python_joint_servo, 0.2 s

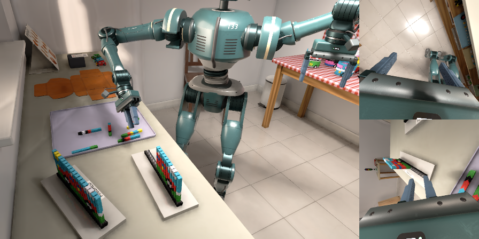R joints 57 74 -83 115 -111 20 65, 476 -231 125, 57 53 -63, -9 -72 -69, 24. L joints -1 116 14 112 119 -92 26, 348 391 361, 0 0 -100, 0 -100 0, 110. Torso joints 388. Base. Camera 1187 164 628, -82 -24 -51, -31 95 4
right.servo_j([0.987, 1.289, -1.444, 2.003, -1.941, 0.353, 1.127])
right.gripper.move(0.024)
left.servo_j([-0.011, 2.020, 0.242, 1.957, 2.071, -1.597, 0.452])
left.gripper.move(0.110)
torso.move(0.388)
base.move(0.000, 0.000, 0.000)

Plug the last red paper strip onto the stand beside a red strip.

right.servo_j([0.958, 1.378, -1.422, 2.032, -1.834, 0.380, 1.292])
